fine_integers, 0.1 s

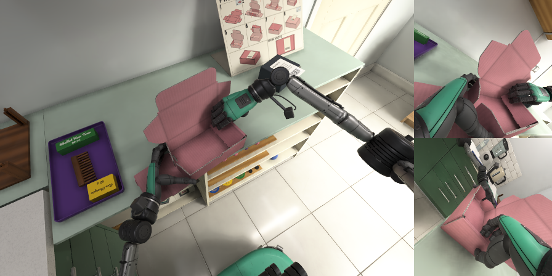R 602 -129 945, 34 22 -91, -12 97 19, 33, tips 15 25 123, 21 70 124, 4 75 125, -13 71 122, -27 73 109. L 553 58 938, 13 -97 -22, -99 -12 -7, 96, tips 16 31 111, 22 -126 111, 4 -124 114, -12 -122 113, -27 -115 94. Base. Camera 271 109 1464, 50 -25 -83, -49 -87 -3
60231,-12911,94496,-1193,27601,3028,3317,1541,2467,12321,2060,7023,12432,439,7543,12456,-1267,7133,12169,-2720,7342,10902,55295,5820,93827,14486,-13595,12306,9600,1575,3145,11136,2159,-12564,11061,428,-12373,11432,-1178,-12191,11275,-2696,-11524,9374,0,0,0

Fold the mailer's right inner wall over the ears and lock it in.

60351,-13021,93737,-1518,27697,1964,2530,1541,2767,12321,2063,6569,12444,439,7157,12460,-1268,6835,12175,-2732,7019,10905,55467,5760,93331,14461,-13409,12216,9600,1566,3046,11192,2155,-12475,11174,429,-12374,11428,-1171,-12157,11302,-2575,-11561,9239,-1,-3,-3
